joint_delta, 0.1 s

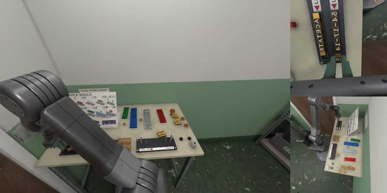R joints -70 45 81 0 55 -20, 307 477 66, 0 0 -100, -100 0 0, 12. Torso joints 418. Base. Camera -81 -4 678, 83 -6 -56, -7 -100 0

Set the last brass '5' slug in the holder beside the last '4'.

R501502498500500500488 B500500500
